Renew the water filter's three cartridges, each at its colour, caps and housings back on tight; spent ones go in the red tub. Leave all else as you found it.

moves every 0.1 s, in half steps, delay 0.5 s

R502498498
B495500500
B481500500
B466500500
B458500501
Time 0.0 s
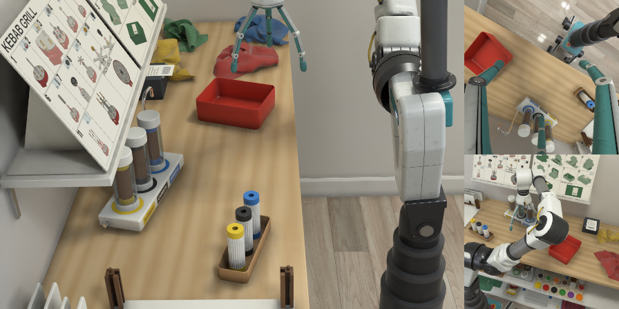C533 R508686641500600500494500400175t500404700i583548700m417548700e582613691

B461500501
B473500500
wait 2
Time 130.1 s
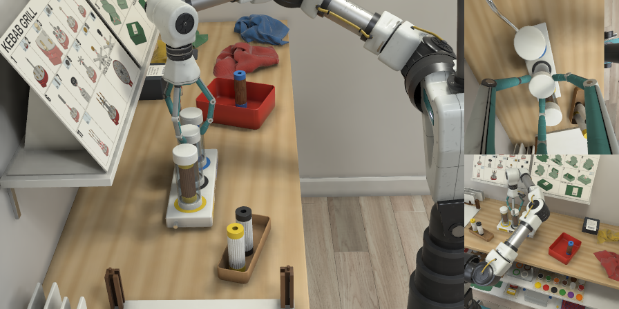C533 R457715606500600500576500436051t500469699i529515699m473517699e525646665

R502496498500360500500
R502498500500360500500e494516503
R502496500500360500500
R502496500500360502500
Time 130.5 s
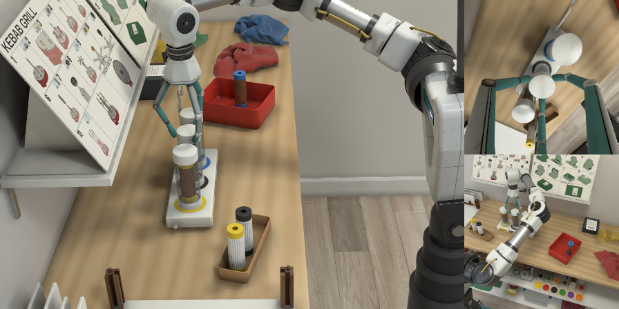C533 R457715606500600500599500511051t500468699i529515699m473516699e524649666

R502498498500360500500
R502498500500360500500
R502498498500360500500
R502496498500362500500e496514503
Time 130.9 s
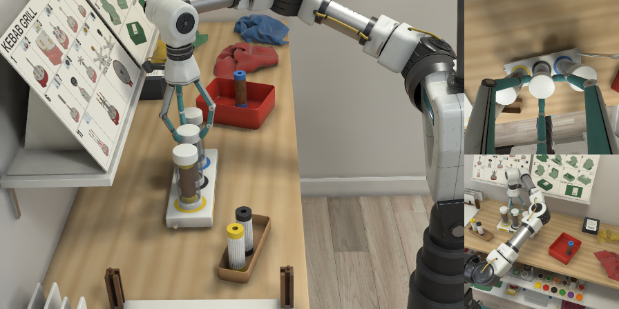C533 R457715606500600500561500580051t500469699i528516699m472516699e523652666

R502496498500362500500
R502496498500360500500
R502498498500360500500
R502498498500360500500m529486491e496512501
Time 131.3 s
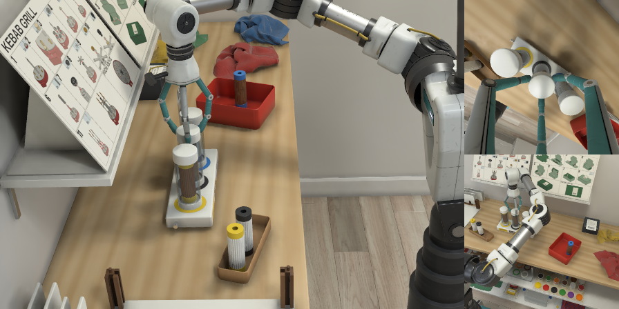C533 R457715606500600500484500599051t500469699i528516699m472516699e522654667

R502496498500368500500
R502498498500404500500
R502498498
hold
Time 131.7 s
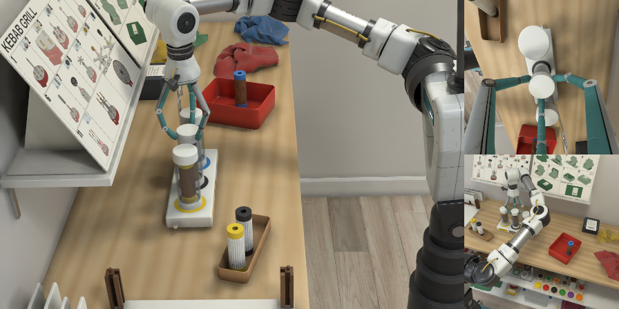C533 R457715606500600500418500557051t500469699i528516699m472516699e521656667

hold
hold
hold
Rt500511497i485492496m515493496
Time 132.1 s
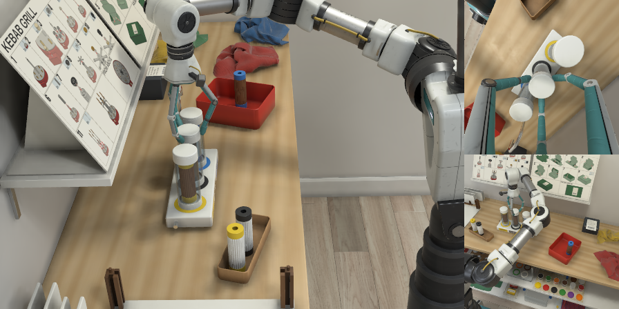C533 R458715606500600500401500486051t500469699i528516699m472516699e521658667

R502498498500504500500t500499500i500500501m500500501
R502498498500514500500i501500500m499500500
R502498498500530500500t500499500i501501500m499501500
R502498498500566500500t500499500i501501500m499501500
R502498498500602500500t500498500m498501500
R502496498500628500500i501501500
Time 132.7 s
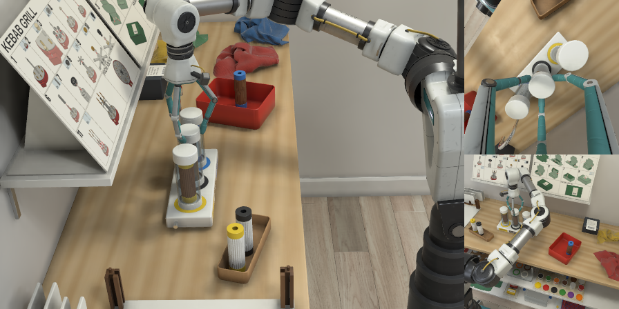C533 R457715606500600500402500478052t500468699i528516699m472516699e521658667

R504498497500638500500e504488499
R504498497500642500500
R504498497500642500500i500501500
R502496498500642500500t500499501
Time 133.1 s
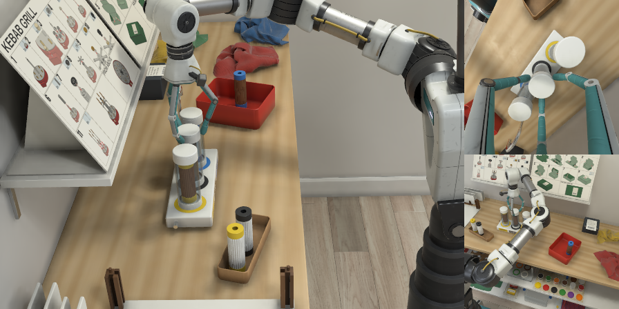C533 R457715606500600500400500494057t500466699i531517700m470518699e521658667

R502498498500642500500e503484495
R502498498500642500500
R504498497500642500500m499500500
R502496498500642502500
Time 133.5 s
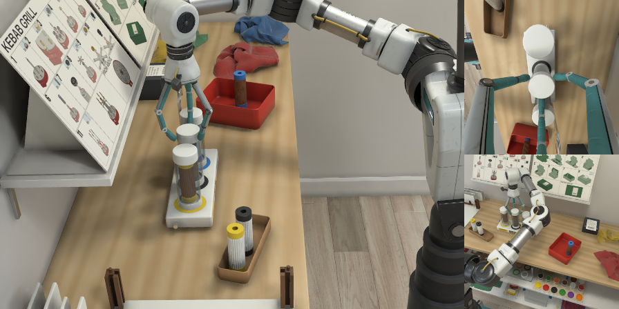C533 R457715606500600500424500565060t500464699i532518700m469518700e521656667

R502498498500642500500
R502496498500642500500
R504496497500644500500e505482495
R504498497500644500500
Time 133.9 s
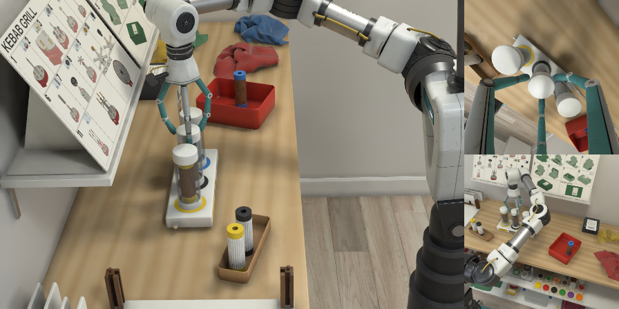C533 R457715606500600500496500600060t500463700i532518700m469518700e522653667

R504498497500642500500
R501498496500642500500
R502498498500642500500
R502498498500642500500
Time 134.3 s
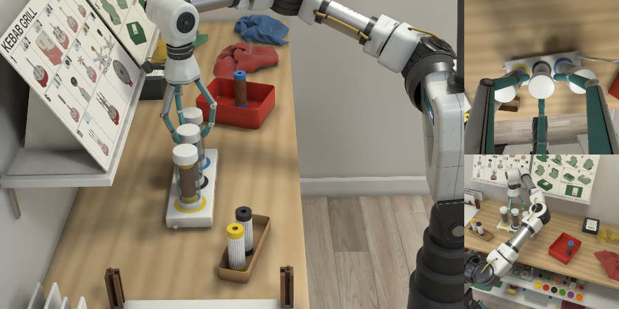C533 R457715606500600500571500571061t500463700i532518700m468518699e523651666

R504496497500642500500e507482495
R502498498500642500500
R502498498500636500500
R502498498500598500500
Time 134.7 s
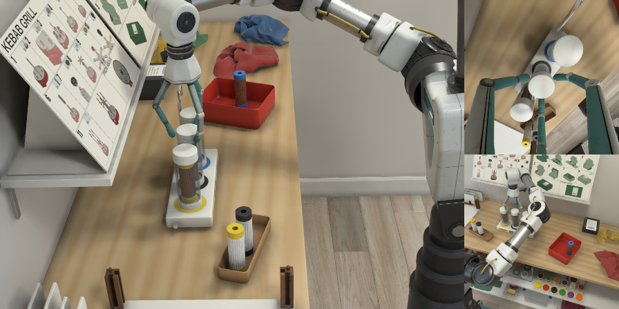C533 R457715606500600500600500496061t500463700i532518700m468518699e524648666

hold
hold
hold
hold
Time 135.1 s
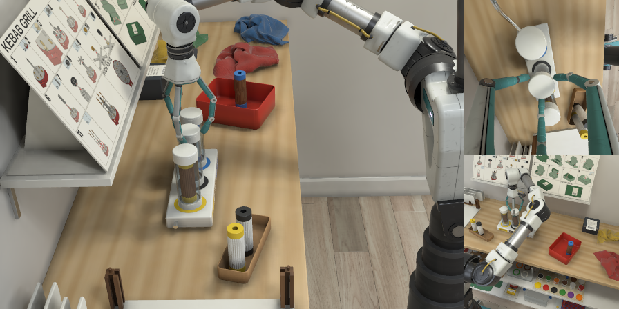C533 R457715606500600500565500424061t500463700i532518700m468518699e525645665

hold
Rt500506500i495497500m504498500
R502496498500498500500
R502496498500490500500t500506500i495497500m504498500
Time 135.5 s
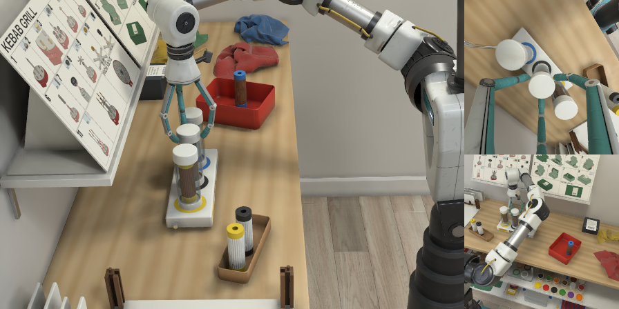C533 R457715606500600500527500404061t500463700i532518700m468518699e526643664

R502496498500480500500t500503499i497498499
R502498498500456500500t500508498i490493497m510494498
R501498496500432500500t500513496i484489495m517491495
R501496496500404500500t500515496i482488495m519490495e494514503
R504496497502384500500m518490495
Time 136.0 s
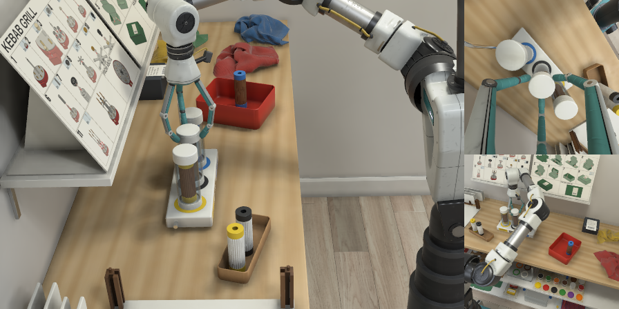C533 R457715606500600500528500404055t500467700i529517700m470517700e526643664

R504496497502370502500
R504496497500364502500
R504496497500364500500
R504496497500364500500
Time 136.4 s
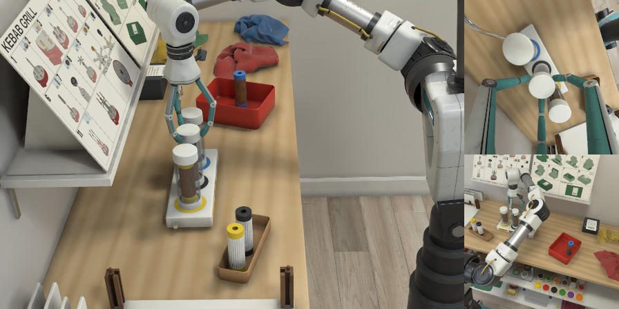C533 R457715606500600500553500415052t500468699i528517700m472517699e526644664

R503496495502364500500e492516499
R504496497500362500500
R504496497500362500500
R502496498500362500500
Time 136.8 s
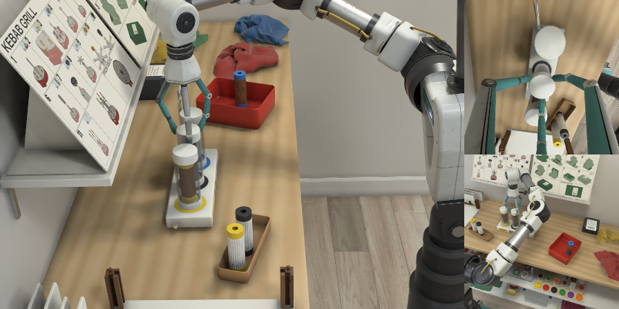C533 R457715606500600500596500473052t500468699i528517700m472517699e525647665

R502496498500364502500
R504496497500364502500e494514503
R504496497500364500500
R504496497500362500500
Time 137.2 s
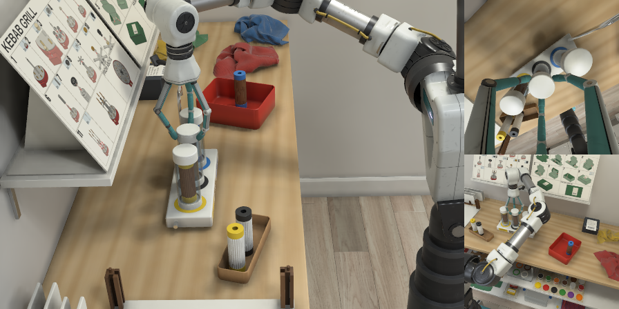C533 R457715606500600500587500549052t500468699i528516700m472516699e523650666

R502496498500362500500
R502496498500362500500
R502496498500364500500e496512501
R502496498500364500500
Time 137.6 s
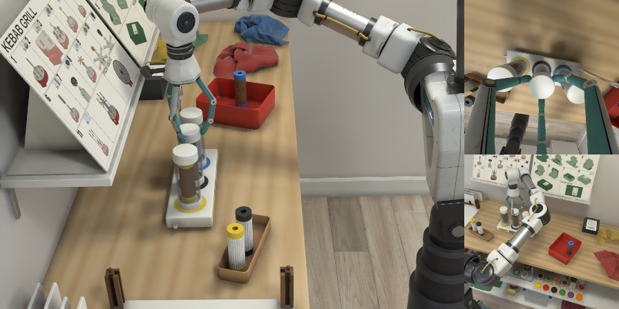C533 R457715606500600500526500596052t500468699i528517700m472516699e522653666

R502496498500364500500
R502496498500362500500
R502496498500362500500
R502496498500370500500
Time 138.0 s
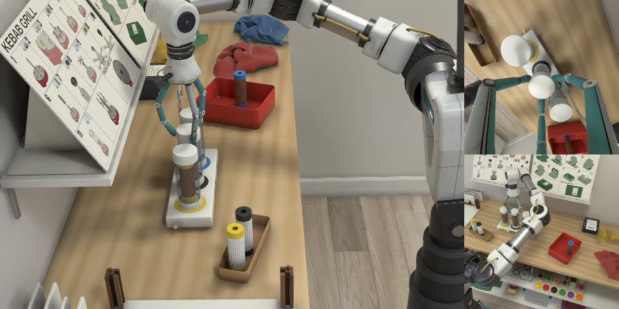C533 R457714606500600500449500586052t500468699i528517700m472516699e522655667

R502496498500408500500
R502496498500450500500
hold
Rt500514497i483488495
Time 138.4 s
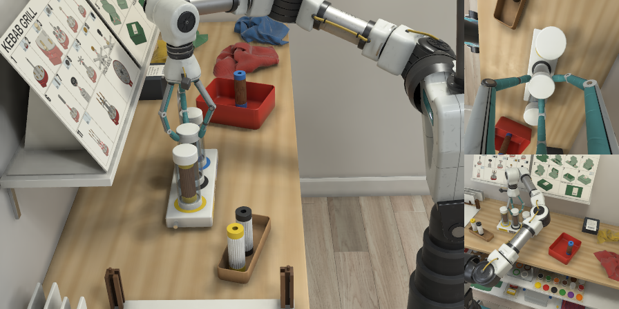C533 R457714606500600500403500524052t500468699i527517700m471516699e521657667

hold
hold
Rt500507499i491494498m509495498
R502496498500504500500t500501500i500501500m500500501
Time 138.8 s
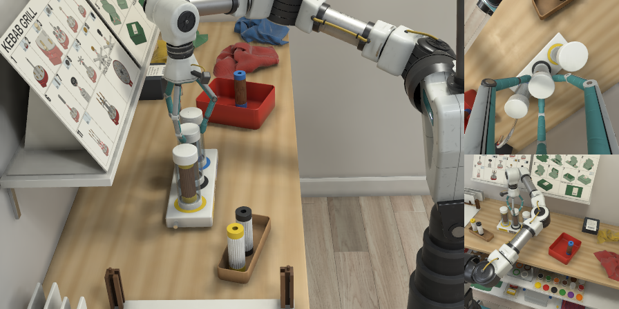C533 R457714606500600500403500475052t500468699i528516700m471516699e521659667

R502496498500514500500t500499500i501501500m499500500e502494498
R502498498500530500500t500499500i501501500m499501500
R504498497500562500500t500498500i501501500m498501500
R504498497500596500500i501501500m498501500
R502498498500618500500i501501500
R502498498500628500500i502501500
